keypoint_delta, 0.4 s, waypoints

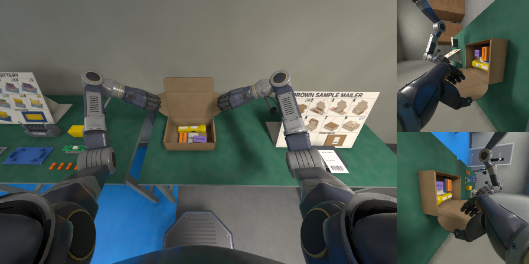R 139 439 502, -38 71 59, -85 -1 -53, 50, tips 15 14 124, 21 80 125, 4 80 125, -13 80 122, -27 82 109. L -226 439 502, 39 71 59, -84 1 54, 50, tips 15 -14 125, 21 -79 125, 4 -79 125, -12 -80 122, -27 -82 109. Base. Head 0 53. Camera 646, 0 80 60, 100 0 0

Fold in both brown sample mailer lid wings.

R470501534506500503504501506t501499500i500500500m500500500r500500500 L531500535489500504499501503t500500499i500500500m500500500l500499500 B500500500 E499500
